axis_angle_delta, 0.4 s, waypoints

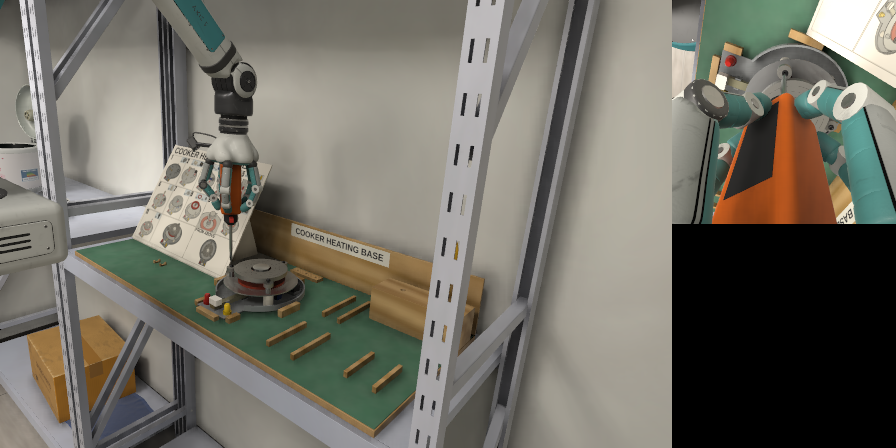R 541 28 216, -3 0 -100, 83 -56 -2, 41, tips 0 -28 146, 25 -10 146, 17 23 145, -19 22 145, -25 -10 146. Base. Camera -56 -703 451, 77 58 -28, 62 -78 6

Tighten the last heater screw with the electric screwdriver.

position: 0.0 -1.4 2.2; gripper: 2.7; thumb: 0.0 4.2 -3.3; index: -4.6 0.8 -3.7; middle: -0.9 -3.6 -2.2; ring: 1.3 -3.4 -2.2; little: 4.6 1.0 -3.8
base: 0.0 0.0 0.0
